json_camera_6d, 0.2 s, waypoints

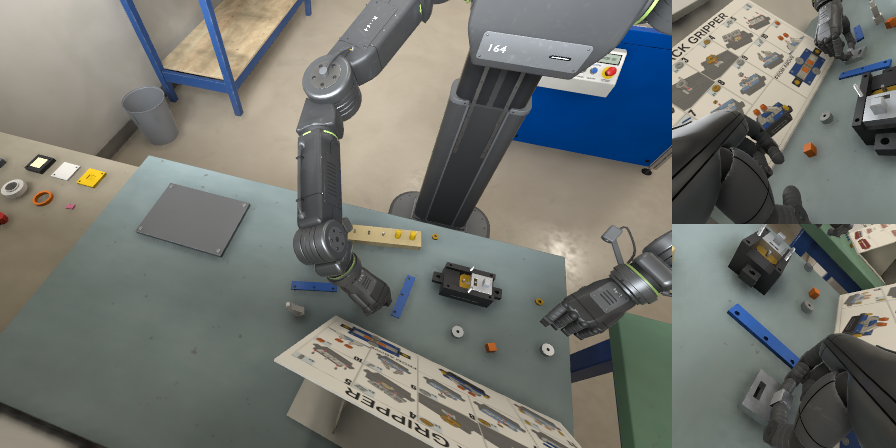R 69 154 695, 1 55 84, 89 38 -26, 3, tips 14 27 90, 15 47 92, 5 38 53, -8 35 48, -18 34 43. L 375 164 600, -20 59 79, 87 -26 41, 13, tips 14 -21 91, 14 -58 91, 5 -37 63, -8 -34 55, -18 -33 50. Base. Camera 677, -1 -54 -84
{"right": {"position": [0.069, 0.154, 0.695], "rotation": [0.457, -0.748, 0.481, 0.889, 0.377, -0.258], "gripper": 0.003, "thumb": [0.014, 0.027, 0.090], "index": [0.015, 0.047, 0.092], "middle": [0.005, 0.038, 0.053], "ring": [-0.008, 0.035, 0.048], "little": [-0.018, 0.034, 0.043]}, "left": {"position": [0.375, 0.164, 0.600], "rotation": [-0.445, -0.768, 0.459, 0.873, -0.258, 0.415], "gripper": 0.013, "thumb": [0.014, -0.021, 0.091], "index": [0.014, -0.058, 0.091], "middle": [0.005, -0.037, 0.063], "ring": [-0.008, -0.034, 0.055], "little": [-0.018, -0.033, 0.050]}, "base": [0.000, 0.000, 0.000]}

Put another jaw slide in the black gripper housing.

{"right": {"position": [0.069, 0.150, 0.690], "rotation": [0.510, -0.727, 0.460, 0.860, 0.418, -0.293], "gripper": 0.000, "thumb": [0.015, 0.035, 0.087], "index": [0.017, 0.040, 0.088], "middle": [0.005, 0.038, 0.053], "ring": [-0.008, 0.035, 0.047], "little": [-0.018, 0.034, 0.043]}, "left": {"position": [0.376, 0.165, 0.600], "rotation": [-0.445, -0.769, 0.459, 0.873, -0.258, 0.415], "gripper": 0.013, "thumb": [0.014, -0.021, 0.090], "index": [0.014, -0.057, 0.091], "middle": [0.005, -0.037, 0.063], "ring": [-0.008, -0.034, 0.055], "little": [-0.017, -0.032, 0.050]}, "base": [0.000, 0.000, 0.000]}
